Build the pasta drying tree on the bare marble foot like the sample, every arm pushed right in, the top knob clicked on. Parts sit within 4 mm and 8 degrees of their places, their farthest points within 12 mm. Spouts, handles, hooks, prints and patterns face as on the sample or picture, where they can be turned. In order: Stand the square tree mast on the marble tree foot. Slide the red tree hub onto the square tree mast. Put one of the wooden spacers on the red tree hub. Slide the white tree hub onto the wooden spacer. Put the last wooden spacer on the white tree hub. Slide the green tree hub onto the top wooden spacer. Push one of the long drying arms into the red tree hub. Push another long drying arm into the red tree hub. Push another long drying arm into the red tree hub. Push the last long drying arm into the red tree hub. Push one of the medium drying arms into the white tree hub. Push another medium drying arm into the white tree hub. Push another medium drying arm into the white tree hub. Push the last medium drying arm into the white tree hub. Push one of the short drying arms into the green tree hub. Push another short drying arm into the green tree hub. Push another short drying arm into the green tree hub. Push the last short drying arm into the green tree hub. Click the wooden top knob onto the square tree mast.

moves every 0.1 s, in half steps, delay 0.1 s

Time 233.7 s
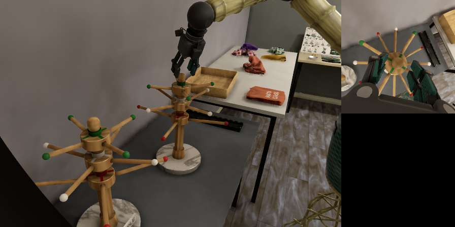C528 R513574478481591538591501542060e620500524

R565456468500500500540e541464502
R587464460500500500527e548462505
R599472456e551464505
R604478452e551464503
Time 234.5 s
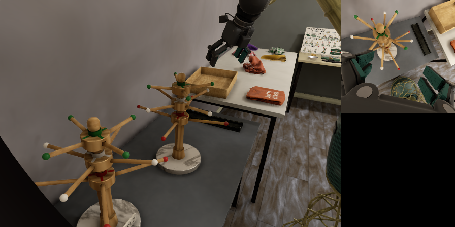C528 R550560460480590538591502542112e640485525

R537494483e515490497
R517498493e506496498
R503500498e499500498
Re497500500
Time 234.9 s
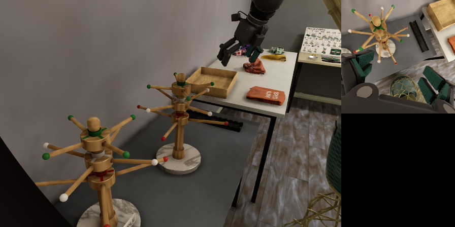C528 R557559457481590538591502542112e644482525

hold
hold
hold
hold
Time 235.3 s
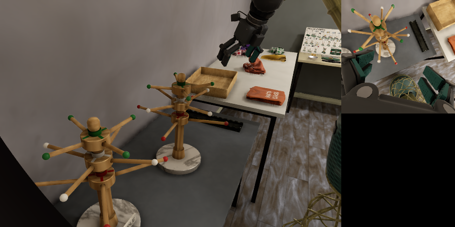C528 R556559457481591538591501542112e644482525

hold
hold
hold
hold
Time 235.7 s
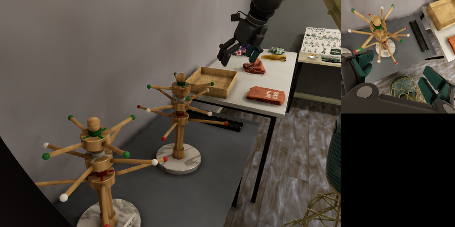C528 R556559457481591538591501542112e644482525

done
